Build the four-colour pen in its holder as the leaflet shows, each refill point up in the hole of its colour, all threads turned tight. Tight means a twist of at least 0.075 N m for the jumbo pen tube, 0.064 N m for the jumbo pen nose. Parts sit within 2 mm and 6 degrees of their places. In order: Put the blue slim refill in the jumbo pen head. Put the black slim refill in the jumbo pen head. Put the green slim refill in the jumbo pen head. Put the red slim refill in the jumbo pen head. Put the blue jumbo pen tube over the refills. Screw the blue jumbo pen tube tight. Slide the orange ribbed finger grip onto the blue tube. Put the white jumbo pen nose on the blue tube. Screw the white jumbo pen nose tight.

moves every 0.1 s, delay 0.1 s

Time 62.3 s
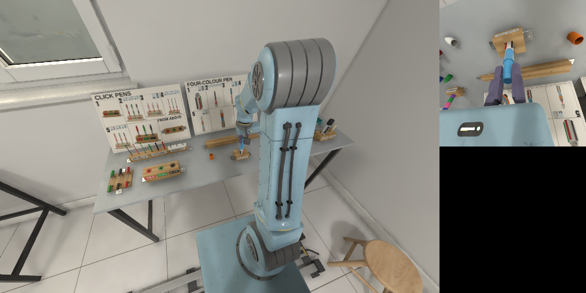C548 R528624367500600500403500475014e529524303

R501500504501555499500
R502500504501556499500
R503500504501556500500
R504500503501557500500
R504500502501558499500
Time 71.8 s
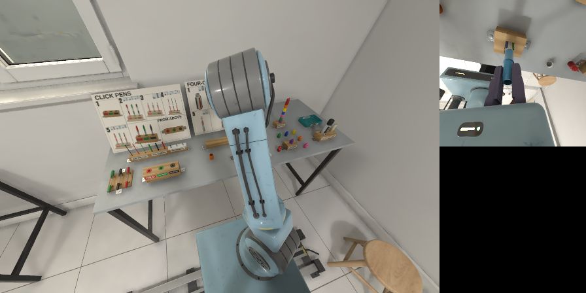C548 R531625369500600499579501561015e509529305

R501499497502547499500
R501499499501528499500
R501500499501518500500
R501500499501514500500
R501500499500510499500
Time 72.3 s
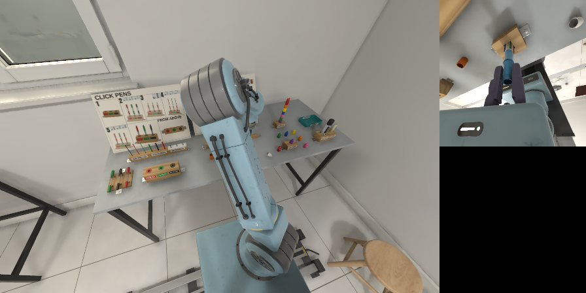C548 R532625368499600500600501492015e500533305

hold
R501500500500501499500
hold
hold
hold
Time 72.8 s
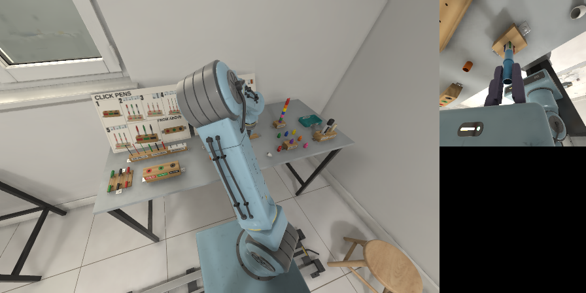C548 R532625367499600500599501483015e499534305

hold
hold
hold
R501500500500504499500
R500500500500508499500
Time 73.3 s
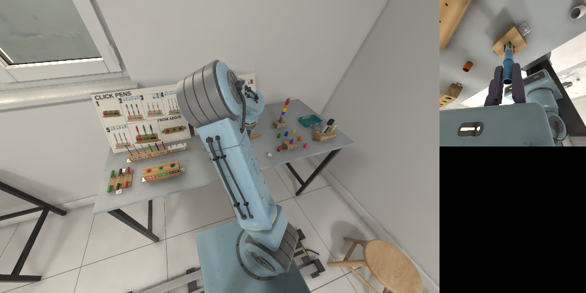C548 R532625367499600500599501483015e499534305

R500500499500510499500
R501500499500509499500
R501500500500506499500
hold
hold
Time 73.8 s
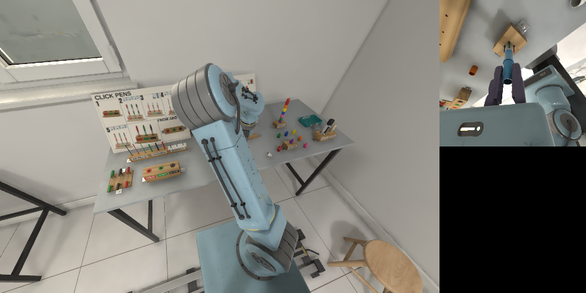C548 R532625367499600500595500469015e496535306

hold
hold
R501500500500494500500
R501500501500489500510
R501500501500492499500
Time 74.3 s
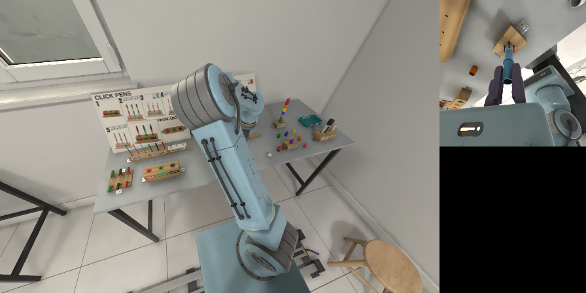C548 R532625367499600500596500472015e497535305

hold
hold
R500499500
R501494499
R503487499
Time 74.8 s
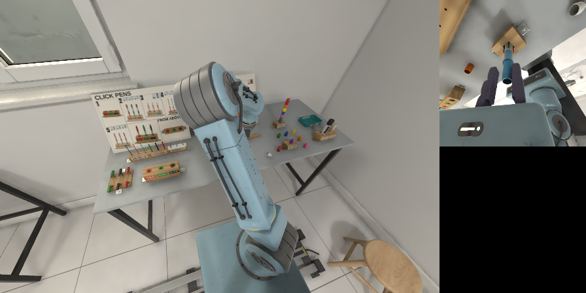C548 R532625367500600500598500479025e497534305

R502476499
R498469500500498500504
R485482499500491500500
R471501498500484500500
R462516497500483500500
